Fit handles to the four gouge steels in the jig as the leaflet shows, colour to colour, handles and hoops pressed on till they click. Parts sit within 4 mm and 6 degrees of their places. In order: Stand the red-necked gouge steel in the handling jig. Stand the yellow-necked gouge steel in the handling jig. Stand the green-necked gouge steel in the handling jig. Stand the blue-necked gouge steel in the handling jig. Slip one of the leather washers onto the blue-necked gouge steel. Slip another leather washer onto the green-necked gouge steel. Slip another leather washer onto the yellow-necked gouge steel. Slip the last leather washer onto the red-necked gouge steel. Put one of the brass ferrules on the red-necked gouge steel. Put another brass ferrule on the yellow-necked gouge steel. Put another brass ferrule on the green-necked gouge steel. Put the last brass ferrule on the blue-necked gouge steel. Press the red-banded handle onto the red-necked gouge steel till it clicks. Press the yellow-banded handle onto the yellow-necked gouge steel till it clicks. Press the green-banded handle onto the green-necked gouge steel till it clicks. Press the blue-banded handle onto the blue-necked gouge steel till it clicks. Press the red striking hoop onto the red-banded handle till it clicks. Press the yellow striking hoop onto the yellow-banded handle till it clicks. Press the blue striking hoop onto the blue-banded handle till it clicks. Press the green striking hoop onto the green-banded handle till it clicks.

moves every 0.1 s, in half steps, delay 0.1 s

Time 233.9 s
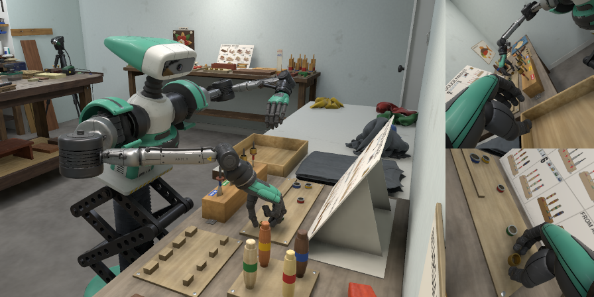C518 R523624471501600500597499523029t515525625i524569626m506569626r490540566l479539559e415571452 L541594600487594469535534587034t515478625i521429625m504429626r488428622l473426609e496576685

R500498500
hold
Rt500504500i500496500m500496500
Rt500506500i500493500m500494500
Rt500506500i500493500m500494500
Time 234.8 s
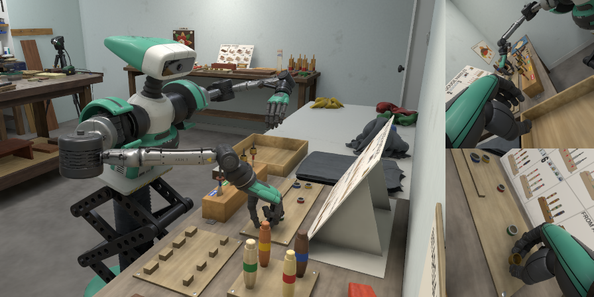C518 R523624471502600500597498523017t515528625i524561626m506560626r490540566l479539559e415571452 L541594600487594469535534587034t515478625i521429625m504429626r488428622l473426609e496575685

Ri500496499r500500497l500500497
R500496500t501507498m500499499
R499476502r500500497l500500498
R494452504r500501498l500500498e493482501
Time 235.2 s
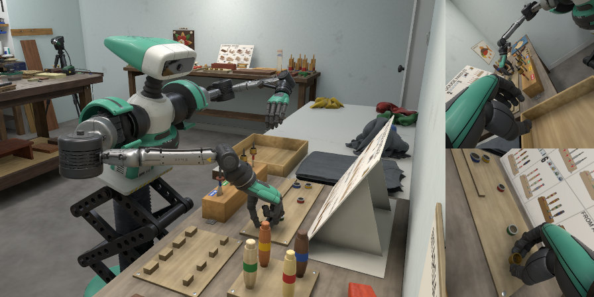C518 R523622471502600500597498523016t515530624i525561626m506562625r490540562l479540556e415571452 L541594600487594469535534587034t515478625i521429625m504429626r488428622l473426609e496576685

R478426516m500497499e482476501
R463410530e471474501
R449404541r500501499e464478502
R443406547i499495498l500501499e463480504
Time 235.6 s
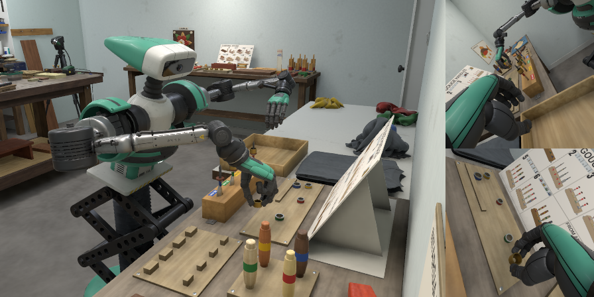C518 R516605476502600499597498523016t515530624i525561626m507561625r490541561l478540555e409566452 L541594600487594469535534587034t515478625i521429625m504429626r488428622l473426609e496576685

R436410551r500501498e462484503
R433418554t501507499e462488503
R433428554i499496499e465488505
R436442553
